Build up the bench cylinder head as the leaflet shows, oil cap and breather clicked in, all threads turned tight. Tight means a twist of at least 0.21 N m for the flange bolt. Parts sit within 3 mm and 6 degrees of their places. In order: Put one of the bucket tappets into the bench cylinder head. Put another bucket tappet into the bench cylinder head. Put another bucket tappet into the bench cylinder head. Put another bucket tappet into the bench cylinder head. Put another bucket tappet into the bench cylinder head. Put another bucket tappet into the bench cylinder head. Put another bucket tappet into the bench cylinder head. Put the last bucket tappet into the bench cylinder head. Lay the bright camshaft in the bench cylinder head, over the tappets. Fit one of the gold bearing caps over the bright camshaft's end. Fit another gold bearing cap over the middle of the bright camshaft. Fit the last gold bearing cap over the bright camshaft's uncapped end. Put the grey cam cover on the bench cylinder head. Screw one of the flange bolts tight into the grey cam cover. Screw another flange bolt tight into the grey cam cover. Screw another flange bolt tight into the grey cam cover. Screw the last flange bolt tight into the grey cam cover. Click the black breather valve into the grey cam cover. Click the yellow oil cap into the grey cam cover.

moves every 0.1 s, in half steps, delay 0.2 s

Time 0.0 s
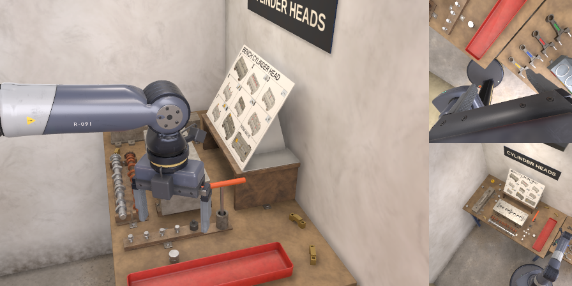C530 R482624391500600500596500473110e403546366

hold
B501501499
B503504497
B506509493
B509513490
B512517486
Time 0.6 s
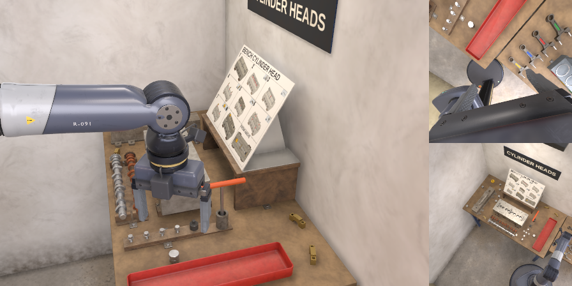C530 R481624391500600500596500472110e402546367

B515521483
B519525480
B521529477
R499500502 B524533473
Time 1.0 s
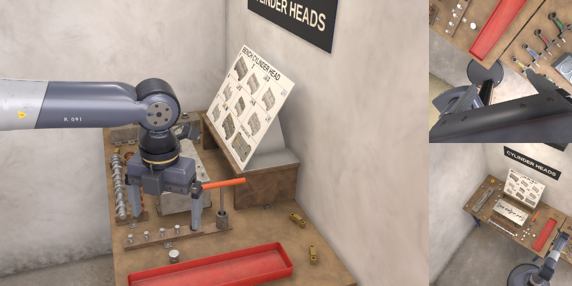C530 R476624395500600500595500468110e396546375

B527536471
B529539469
B531542466
B533545463
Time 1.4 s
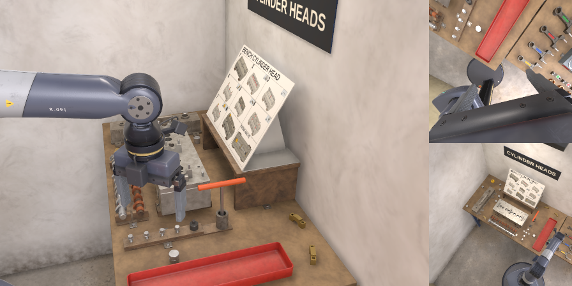C530 R469624402500600500591500459110e387546389

B536548461
B537549460
B540552457
B541553456
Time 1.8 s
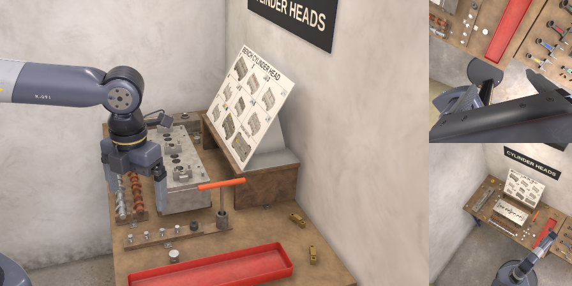C530 R459624412500600500586500449110e377546409

B542555455
B543556454
B544558453
B544559452
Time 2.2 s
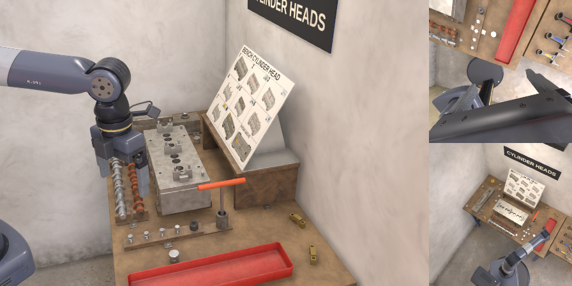C530 R450624425500600500578500438110e368546433

B544558452
B546559451
B545558452
B544558452
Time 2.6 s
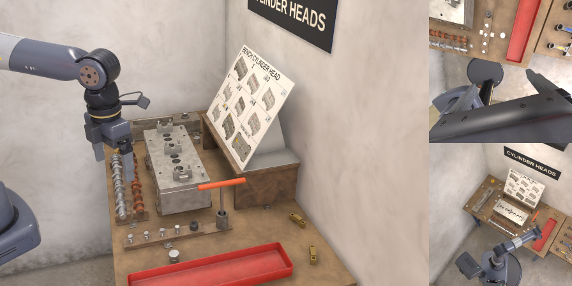C530 R442624441500600500568500427110e362546460

B543557453
B544557453
B542554456
B540553457
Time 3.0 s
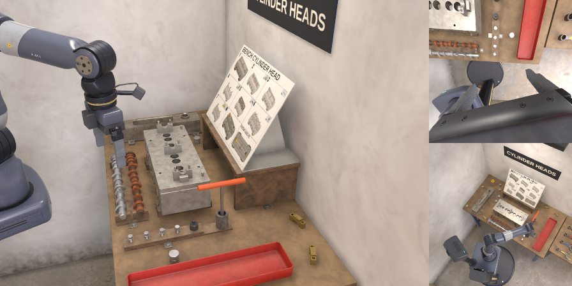C530 R437624457500600500557500418110e361546488

B539552457
B538550459
B535546462
B534545463
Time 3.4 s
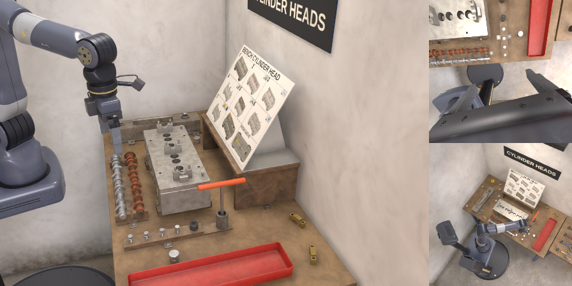C530 R434624472500600500546500411110e363546512

B531542466
B528539469
B525535472
B523532474
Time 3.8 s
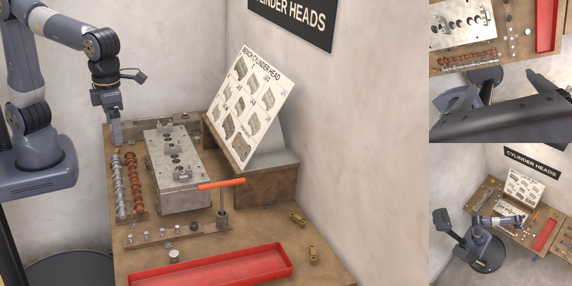C530 R433624484500600500536500407110e366546532

B521527478
B518524481
B515521483
B511516487
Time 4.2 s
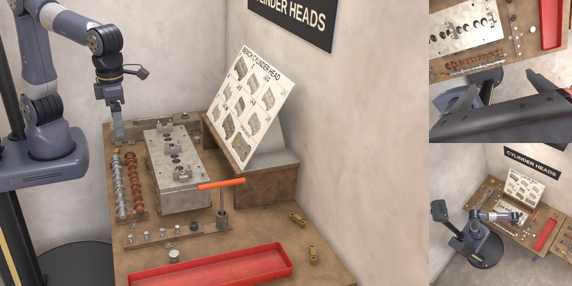C530 R434624492500600500529500404110e370546545

B508512490
B505508494
hold
hold
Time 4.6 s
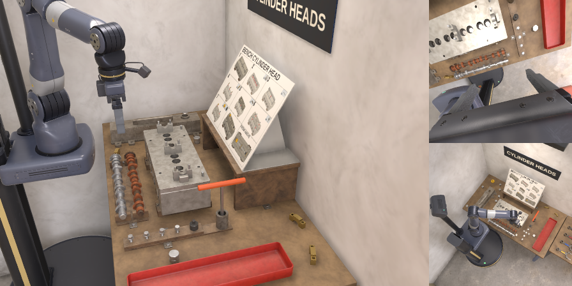C530 R434624496500600500526500404110e372546550

hold
R500486500500500500460
R501474507500502500460
R507472530500512500460
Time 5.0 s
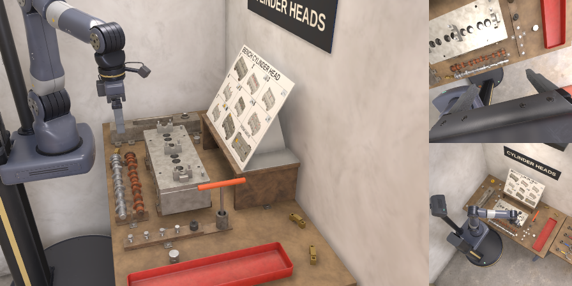C530 R434623496500600500526500404109e372546550

R514480561500524500460
R521496587500534500460
R523514600500540500462
R525520605500542500500
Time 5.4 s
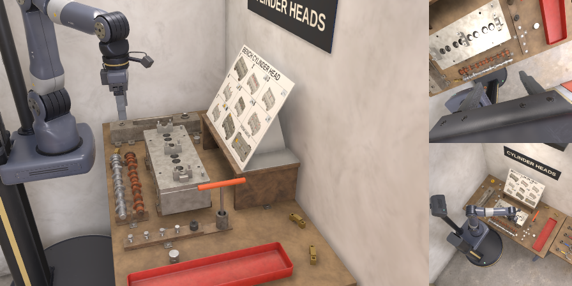C530 R437619507500600500510500401073e369545555

R524520607500544500500
R524520607503544499500
R525520605503542499500
R527520606501544498500
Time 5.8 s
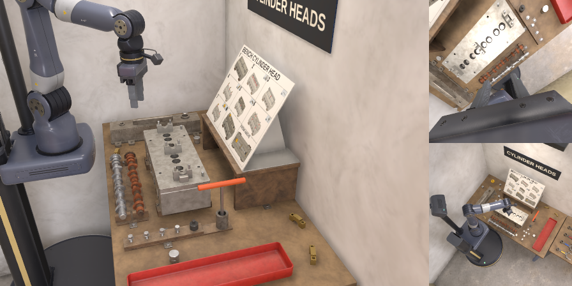C530 R443624533500600500474500404044e366545560

R525520605500544500500
R525520605502544501500
R527520606503544499500
R525520605501542498500
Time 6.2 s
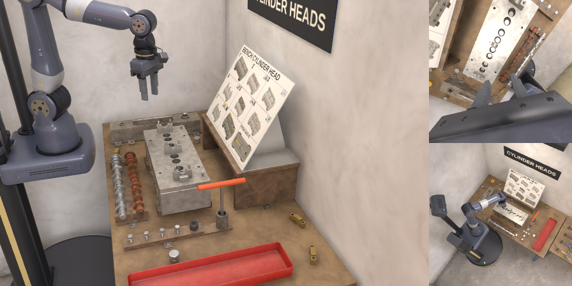C530 R449628554499600499447499415044e368545562

R526520608501542498500
R527522606503544499500
R526524603503544499500
R525532600502540501500
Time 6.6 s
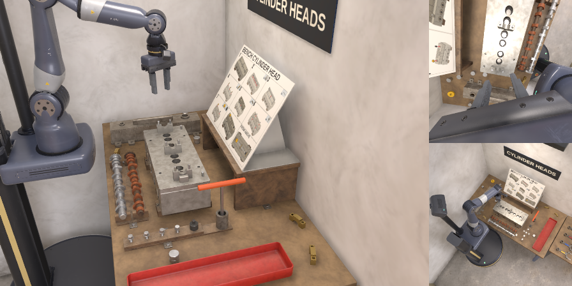C530 R454633576500600499423499436044e375546566

R522542590502536501500
R520556580501532498500
R516564565501528498500
R512572547503520499500
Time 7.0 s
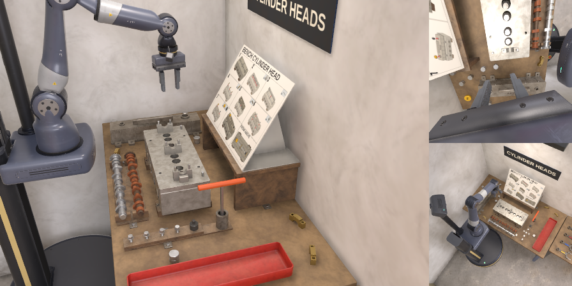C530 R459642597500600499408499460044e386549573

R508578533503514499500
R503578520500510500500
R503580511
R503578504
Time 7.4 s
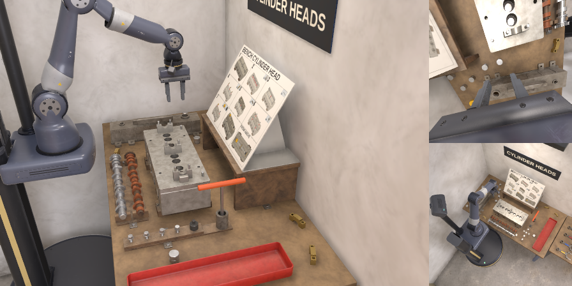C530 R461659605499600500404499472044e396554579

R498576499
R498574499
R498576499
R499574497
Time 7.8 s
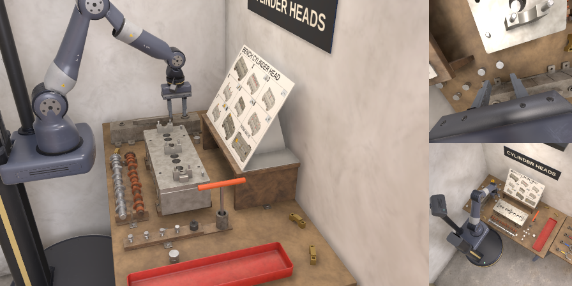C530 R462676605499600500404499472044e404560582

R499570497
R498554499
R498536499
R498516499
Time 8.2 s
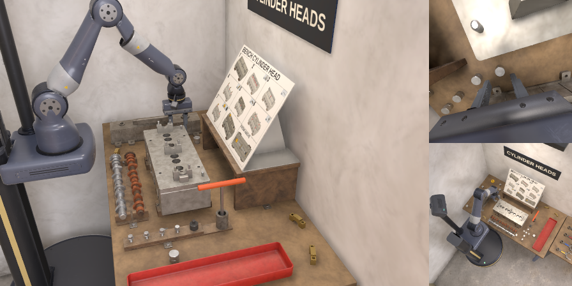C530 R462691605499600500404499472044e413566586

hold
hold
hold
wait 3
R499498497
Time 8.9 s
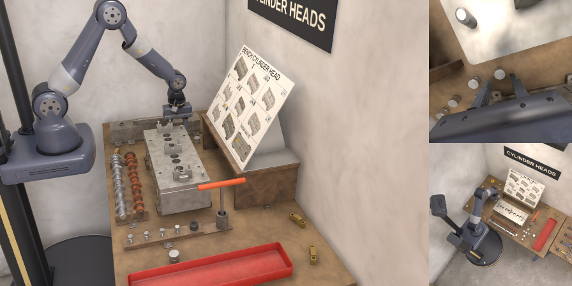C530 R462693605500600500404500472044e414567586

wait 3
R500516496501502498500
R501532494
R501538494
R502536496
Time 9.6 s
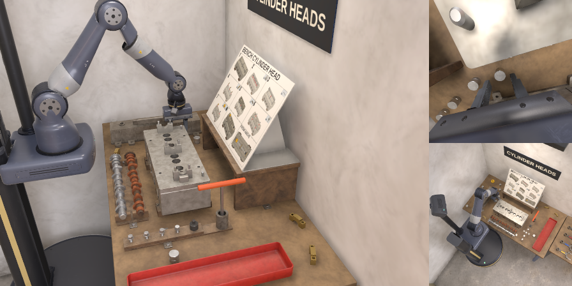C530 R462696605500600500404500473044e416569586

R501520498
hold
hold
hold
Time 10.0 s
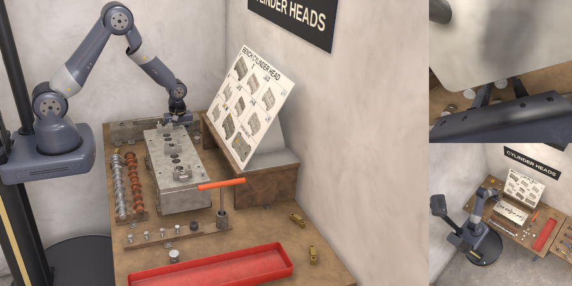C530 R462701604500600500404500473044e418572587

R498500499500500500473
hold
hold
hold
hold
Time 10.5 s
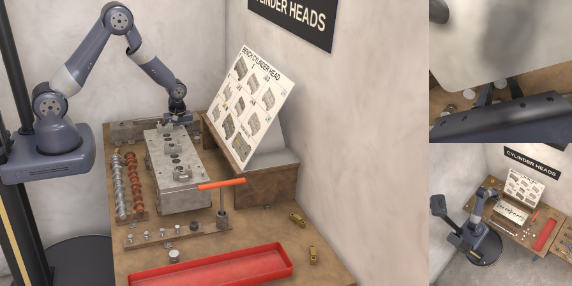C530 R462702604500600500404500473027e418572587

hold
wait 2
R499486497
R499468497
R498442499
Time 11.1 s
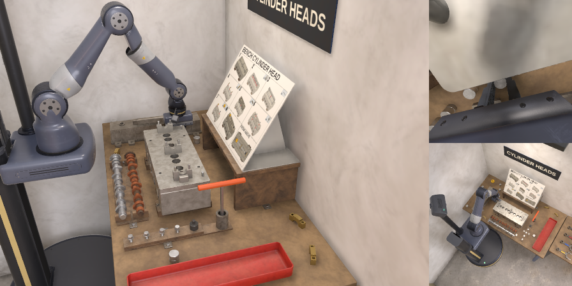C530 R462701604500600500404500473026e418572587

R498420499
R499402497
R498394495
R498392486
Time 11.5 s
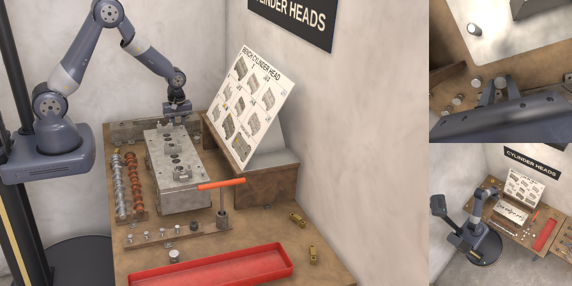C530 R462684604500600500404500473026e409563584

R500396473
R504406453
R505422433
R508442414
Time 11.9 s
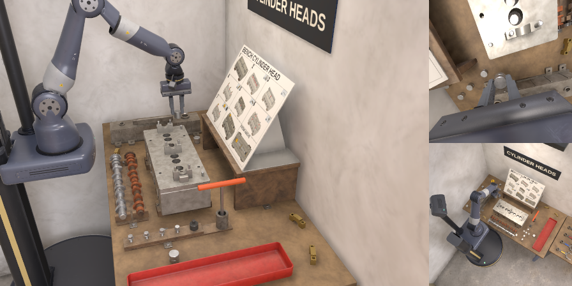C530 R463662599500600500404500473026e397554576

R511462400
R511482395
R510494393
R509498390
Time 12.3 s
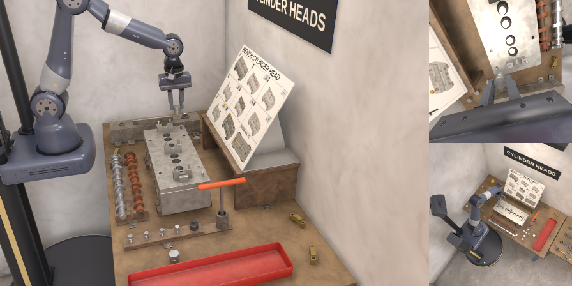C530 R464653578500600500404500473026e392551568

R509500390
R512500389
R511500391
R510500393
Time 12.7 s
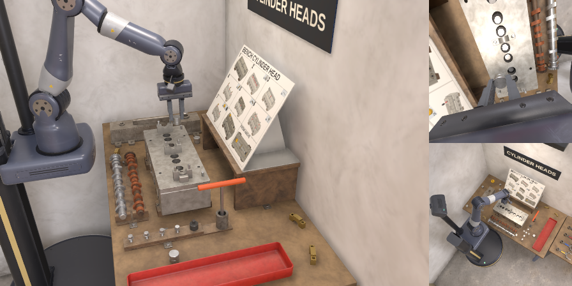C530 R466653554500600501404500473026e394552560

R510500393
R510500393
R509504399
R508520414
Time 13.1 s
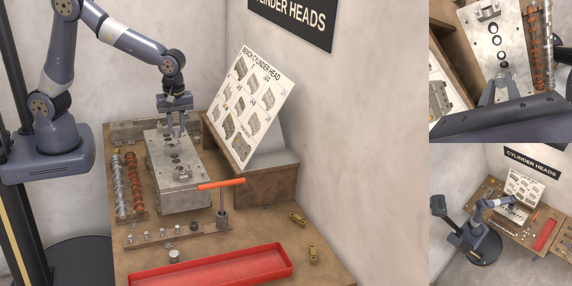C530 R468653530500600501404500473026e397554551

R505538437
R504548466
R502548487
R500540500
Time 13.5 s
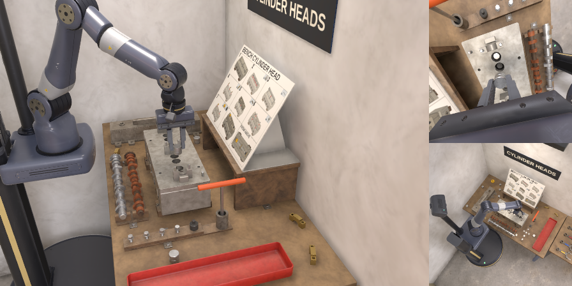C530 R470661516500600500404500473026e403559544

R499528502
R497514501
R497504501
hold
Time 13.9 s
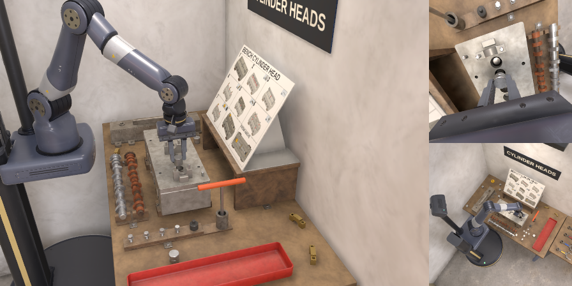C530 R470667516500600500404500473026e406561543

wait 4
R499498502
hold
hold
hold
R499510497
R500520496
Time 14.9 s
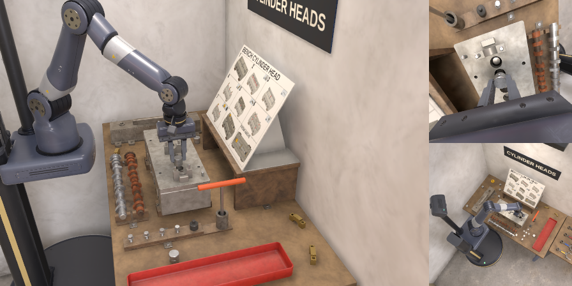C530 R470668516500600500404500473026e406561543

R502522496
R500520500
R499518502
R499514502
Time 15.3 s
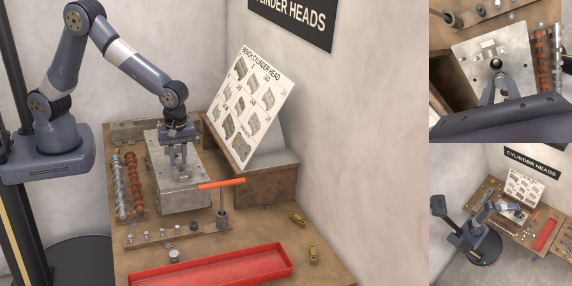C530 R470671515500600500404500473026e408562542

R497508501
hold
hold
hold
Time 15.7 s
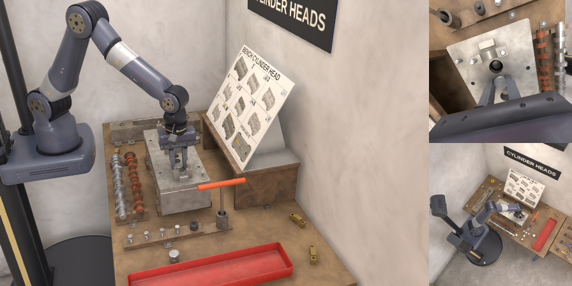C530 R470674515500600500404500473026e409563542

R499498502500500500514
hold
hold
hold
hold
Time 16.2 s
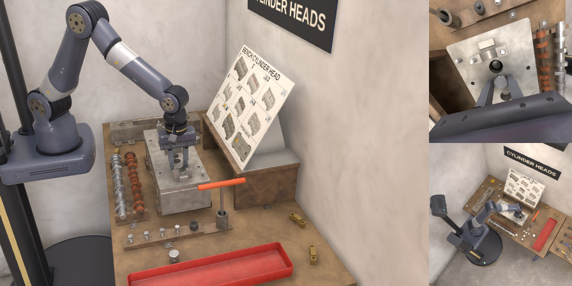C530 R470674516500600500404500473040e409563542

hold
R498486499500500500504
R497468501500498500500
R497442510500492500500
R494424524500480500500
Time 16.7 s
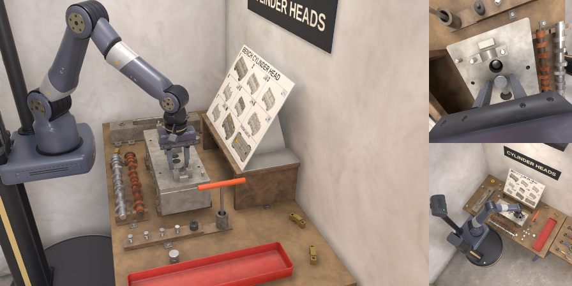C530 R470671516500600500404500472044e407562542

R486428549500456500500
R481448571502434501500
R480472582502424501500
R479490586500422500500
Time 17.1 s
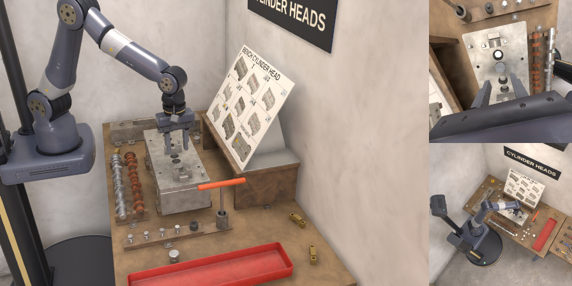C530 R469658523500600500413500450044e399555549

R480498587500422500500
R481498585502422501500
R485498582502424501500
R489498582500422500500
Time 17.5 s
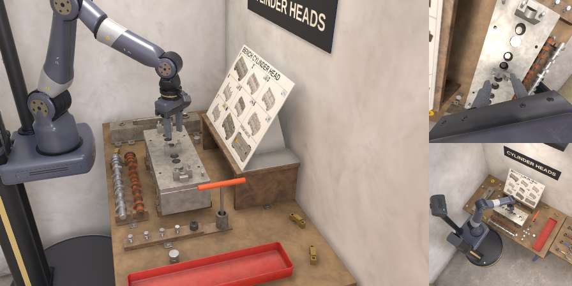C530 R465656542500600500456500410044e394552557

R494500582500422500500
R498500582502424501500
R503500582502422501500
R508500581503422499500
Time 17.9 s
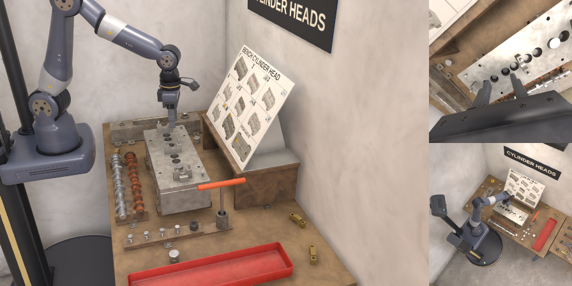C530 R463656560500600500514500401044e392551563

R514498579503424499500
R518498579500424500500
R523500582500422500500
R527502579502424501500
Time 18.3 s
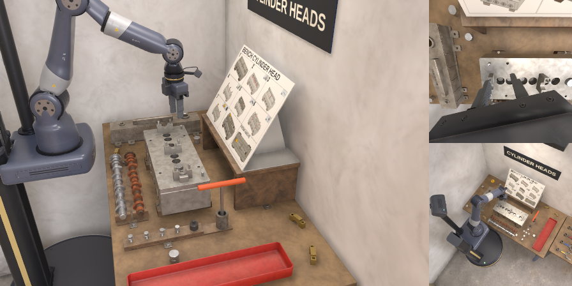C530 R466655578499600500567500425044e395553569

R528508577503426499500
R528516577503424499500
R528530573501428498500
R527548566501434498500
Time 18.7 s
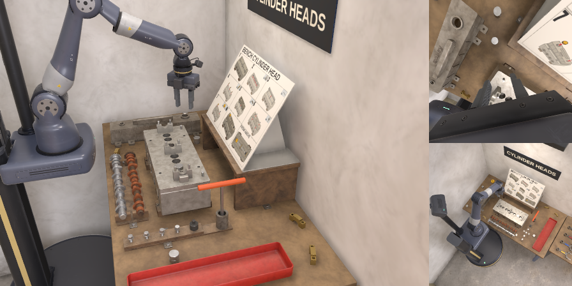C530 R472657596499600500597501474044e402557577

R520564553500448500500
R514574539500460500500
R508580524503474499500
R505578512503488499500
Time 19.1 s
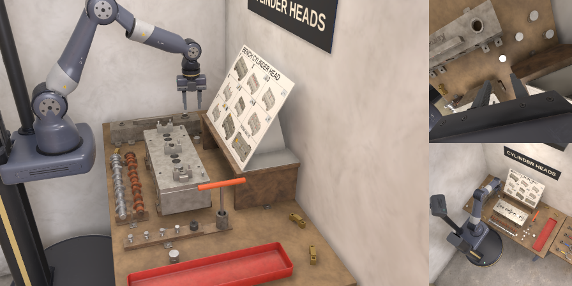C530 R478669609499600499598501519044e412566585

R500578504501494498500
R499572502
R498554499
R499536497
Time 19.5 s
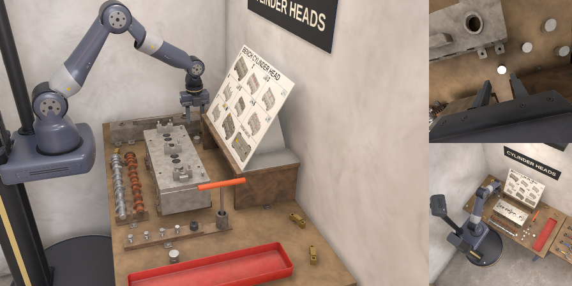C530 R479686612499600500596500529044e420573588

R497516496
hold
R498498499
hold
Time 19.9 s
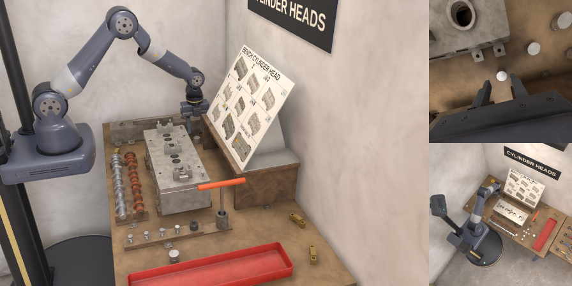C530 R479693612500600500596500528044e422576589

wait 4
R499498497
hold
hold
hold
R502514496
R503532495
R502540496
